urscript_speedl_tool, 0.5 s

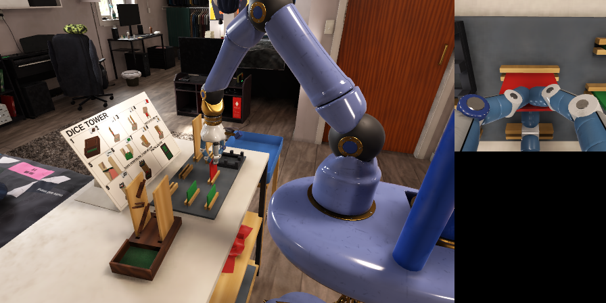R -50 505 836, -1 100 0, -74 -1 -68, 1, tips 0 -8 146, 6 2 144, -10 6 146. Base. Camera 594, 0 49 87, 100 0 0

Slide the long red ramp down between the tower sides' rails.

speedl(in_tool([-0.001, 0.009, -0.052, -0.05, 0.02, 0.08]), a=5)
rq_move(239)
set_thumb([0.000, 0.000, 0.000])
set_index([-0.001, 0.001, 0.002])
set_middle([-0.002, 0.000, 0.002])
set_base([0.000, 0.000, 0.000])
